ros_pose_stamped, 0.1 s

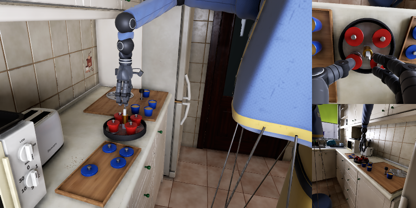R 679 -123 1064, 2 1 -100, -20 98 0, 36, tips 0 -30 177, 15 28 178, -15 29 178. Base. Camera 155 760 1462, 35 -86 -38, -92 -39 4
pose: {position: {x: 0.6793, y: -0.1230, z: 1.0636}, orientation: {x: -0.101, y: 0.995, z: 0.003, w: 0.008}}
gripper: {position: 0.0359}
thumb: {thumb_x: 0.0000, thumb_y: -0.0301, thumb_z: 0.1767}
index: {index_x: 0.0152, index_y: 0.0280, index_z: 0.1782}
middle: {middle_x: -0.0152, middle_y: 0.0285, middle_z: 0.1779}
base: {forward: 0.0000, left: 0.0000, turn_left: 0.000}

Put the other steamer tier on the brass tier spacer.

pose: {position: {x: 0.6941, y: -0.1611, z: 1.0874}, orientation: {x: -0.073, y: 0.997, z: 0.003, w: 0.022}}
gripper: {position: 0.0360}
thumb: {thumb_x: 0.0000, thumb_y: -0.0305, thumb_z: 0.1767}
index: {index_x: 0.0152, index_y: 0.0283, index_z: 0.1782}
middle: {middle_x: -0.0152, middle_y: 0.0286, middle_z: 0.1778}
base: {forward: 0.0000, left: 0.0000, turn_left: 0.001}
